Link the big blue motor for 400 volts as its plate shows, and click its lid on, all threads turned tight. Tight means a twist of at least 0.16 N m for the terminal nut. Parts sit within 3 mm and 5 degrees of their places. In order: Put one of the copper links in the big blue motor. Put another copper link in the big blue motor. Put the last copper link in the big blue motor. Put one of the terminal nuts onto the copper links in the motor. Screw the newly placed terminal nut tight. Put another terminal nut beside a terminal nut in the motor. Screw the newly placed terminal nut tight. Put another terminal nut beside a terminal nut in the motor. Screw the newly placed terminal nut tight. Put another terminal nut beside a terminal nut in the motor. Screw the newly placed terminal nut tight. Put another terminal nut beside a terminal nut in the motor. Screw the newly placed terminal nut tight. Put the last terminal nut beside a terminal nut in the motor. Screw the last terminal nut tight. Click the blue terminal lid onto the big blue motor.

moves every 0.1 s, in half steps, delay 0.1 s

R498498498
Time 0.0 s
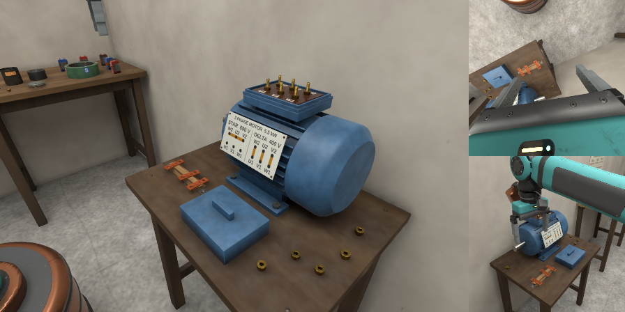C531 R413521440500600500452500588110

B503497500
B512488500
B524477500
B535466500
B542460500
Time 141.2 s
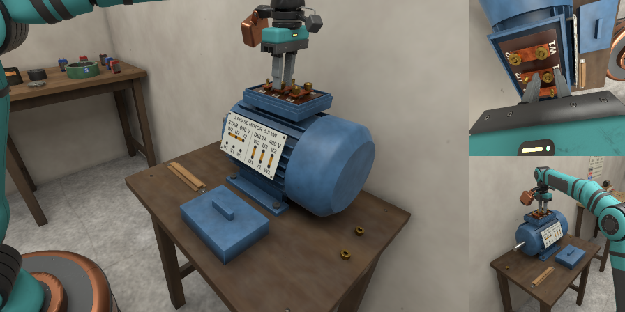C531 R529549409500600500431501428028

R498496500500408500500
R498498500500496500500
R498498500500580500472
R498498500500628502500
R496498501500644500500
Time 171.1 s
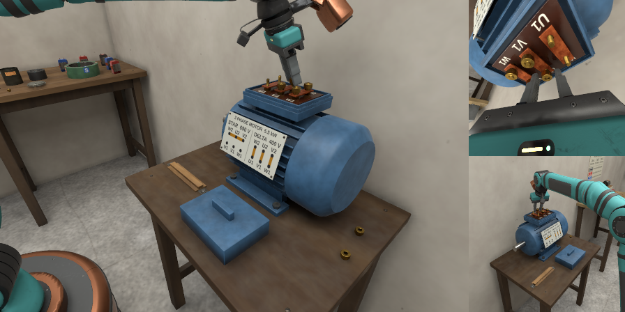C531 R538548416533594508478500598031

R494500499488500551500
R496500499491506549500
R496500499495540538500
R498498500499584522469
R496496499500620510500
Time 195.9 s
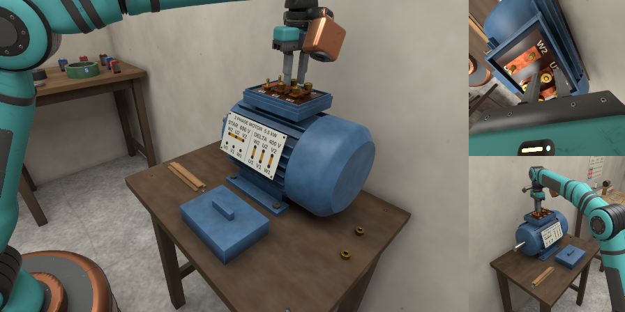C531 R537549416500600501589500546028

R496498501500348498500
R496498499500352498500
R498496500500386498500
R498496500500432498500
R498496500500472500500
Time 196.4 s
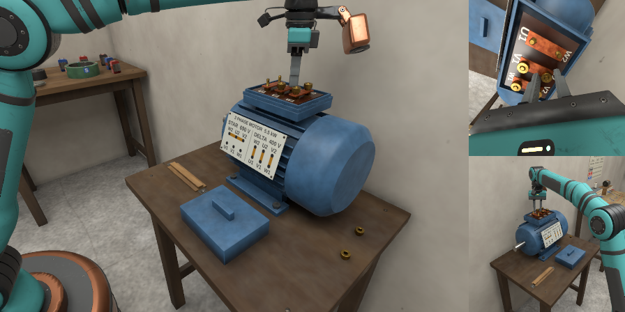C531 R537549416500600501513499599028

hold
hold
R498498500500500500472
hold
hold
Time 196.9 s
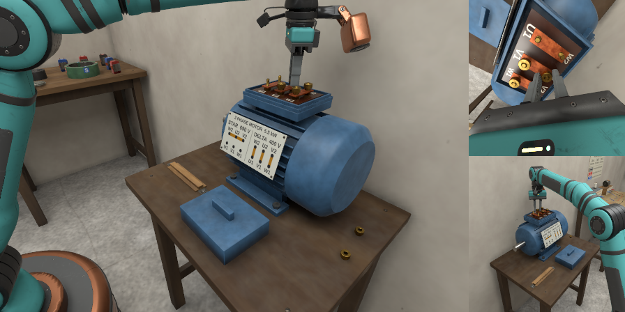C531 R537549416500600501506500600019

hold
R498498502500504500500
R498498502500536500500
R498498502500580500500
R498498500500620500500
R498498500500640500500
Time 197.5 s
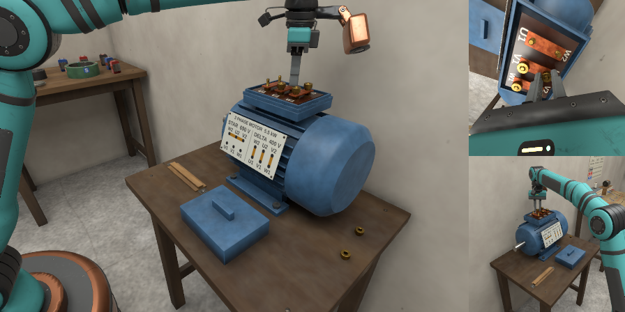C531 R537549416500600501529500596018

R498498502500646500500
R498498502500648500500
R498498502500648500500
R498498502500648500500
R498498502500648500500
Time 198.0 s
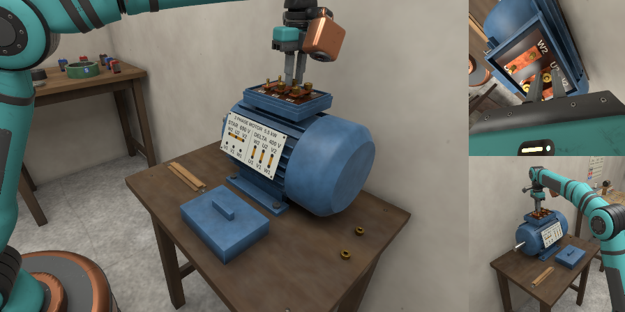C531 R537549416500600500596500528018

R500498502500648500500
R500498500500648500500
R498498500502646502500
R498496500502612500500
R498496500502568500500
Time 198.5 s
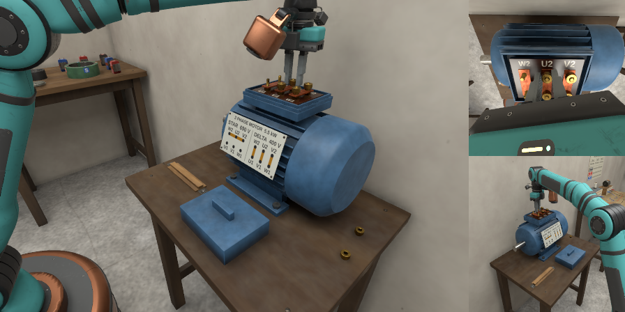C531 R537549416500600500575500433019

R498496500500528500500
hold
hold
hold
R498496500500500500514
hold
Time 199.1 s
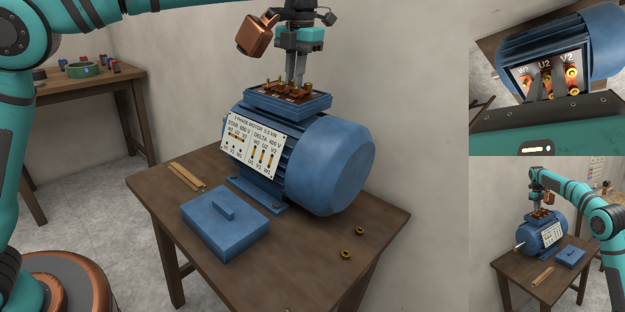C531 R537549416500600500560500420018

hold
hold
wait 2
R496478499500480500500
R493460496500458500500
R482454488500422500500
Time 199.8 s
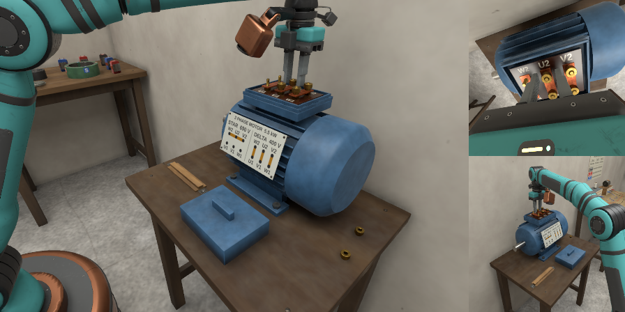C531 R537549416500600500561500421032

R472464479500396500500
R465478474500378500500
R462490471500370498500
R463502473500368498500
R465518474498370498500
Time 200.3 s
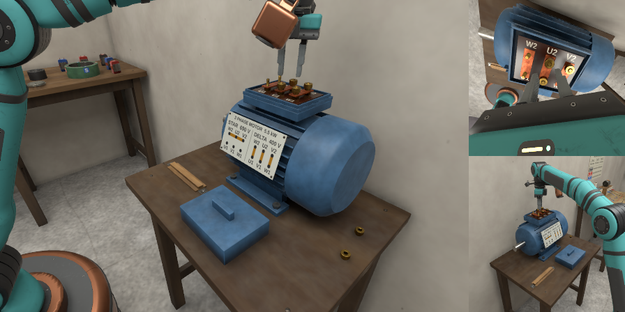C531 R533543412500600501597500476032

R473528482498396500500
R484536490498428500500
R493528496500462500500
R496516499500484500468
hold
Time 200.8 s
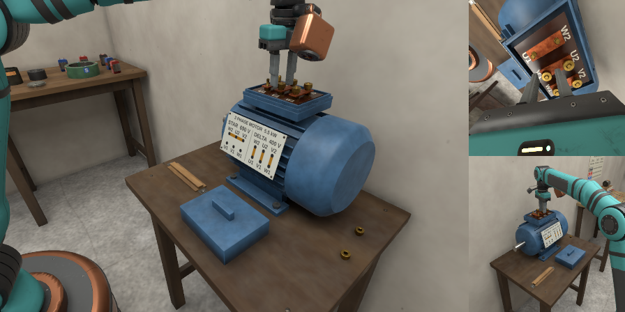C531 R529548409500600500591500541032

hold
hold
R498498500500508500500
R498498500500546500500
R498498500500590500500
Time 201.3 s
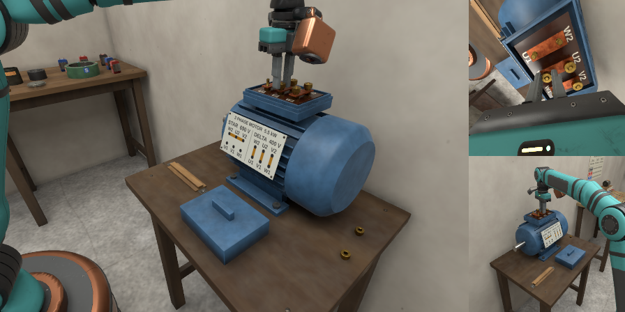C531 R529549409500600500590500543019

R498498500500626500500
R498498502500642500500
R498498502500648500500
R498498502500642500500
R498498500500604500500
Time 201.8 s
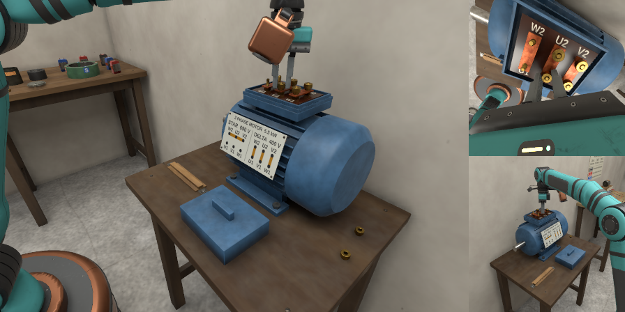C531 R529549409500600500595500468019

hold
hold
hold
hold
hold
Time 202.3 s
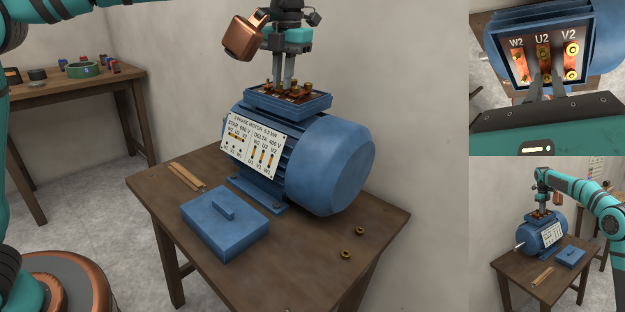C531 R529549409500600500572500430019

R496498499500502500513
hold
hold
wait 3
R498478502
R499460496500498500500
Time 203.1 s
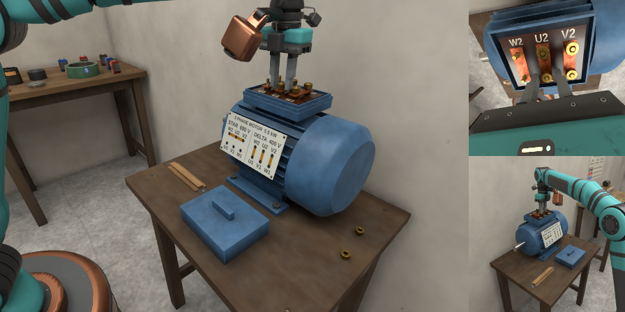C531 R528549409500600500571500430032

R505448470500492502500
R510450437498482502500
R515470397493460505500
R520490367488436508500
R524508350484412509500
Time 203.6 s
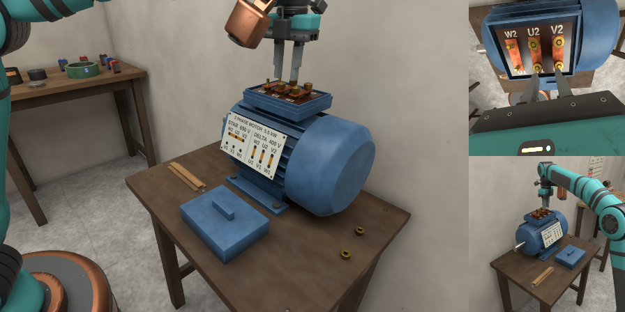C531 R530542401499600499577500436032

R527516344480398508500
R528520348476390505500
R526522356473386502500
R529528365474384498500
R531534374473384494500
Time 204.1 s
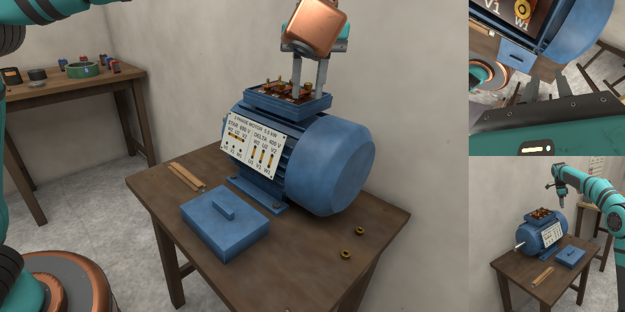C531 R536545372500599485600500497032

R535546383476384488500
R536556393477384484500
R536568406480384481500
R537580418483384478500
R535590436487388477500
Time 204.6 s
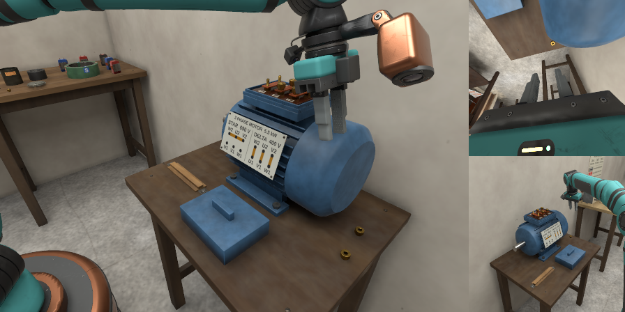C531 R543554349521595478572500570032

R534598448489392475500
R532602466493398476500
R529606480497406477500
R526608494501412478500
R522616503502416480500
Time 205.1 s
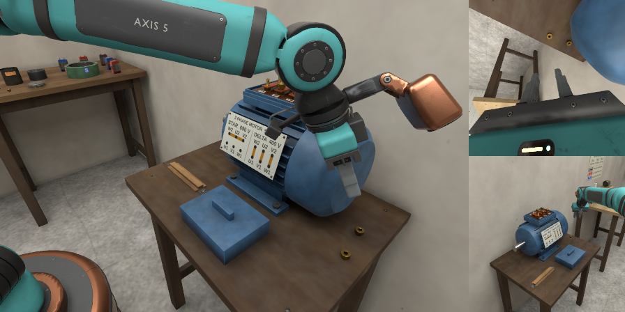C531 R550574339545589497506500600032

R520624513504420480500
R519630517505434485500
R516628518505452489500
R511612515504472493500
R506586510
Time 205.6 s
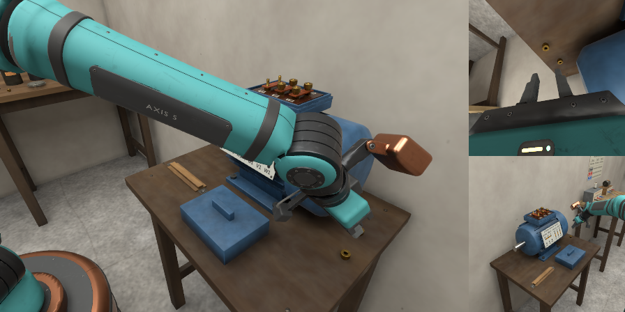C531 R555599340550584524457500590032

R501552504
R498524502500498500500
hold
hold
hold
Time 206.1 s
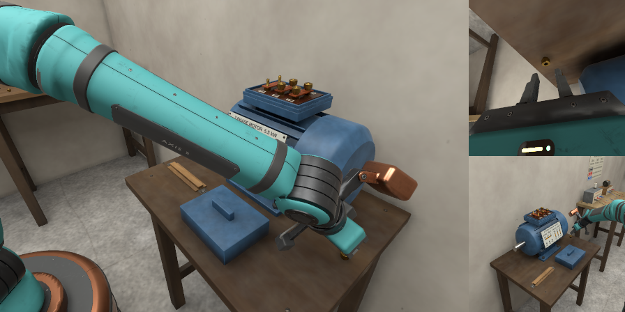C531 R556610342549582528451500587032

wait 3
R505512505
R512528509
R518544512
R518548512
R512542511
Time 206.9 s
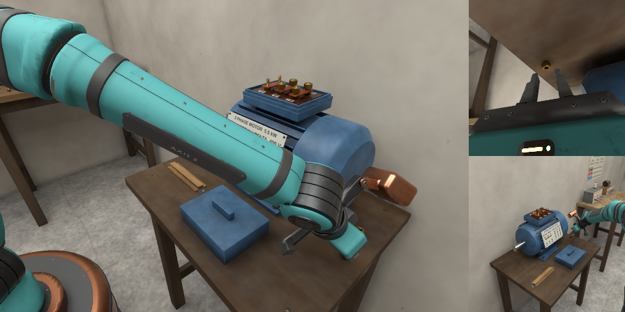C531 R558615343549583527451500587032

R508534508
R503520505
hold
hold
hold
